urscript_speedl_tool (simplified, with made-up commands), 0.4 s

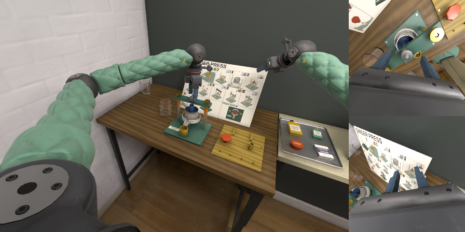R 463 292 822, -19 61 77, 97 -1 24, 39. L 96 403 749, 0 100 -1, 17 -1 -99, 76. Base. Head 41 35. Camera 610, 0 58 81, 100 0 0

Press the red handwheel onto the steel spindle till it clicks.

right: speedl(in_tool([0.000, 0.000, 0.000, 0.00, 0.00, 0.00]), a=5)
right: rq_move(164)
left: speedl(in_tool([0.004, 0.002, -0.074, -0.01, 0.04, -0.01]), a=5)
left: rq_move(80)
set_base([0.000, 0.000, 0.000])
set_head([0.00, 0.00])
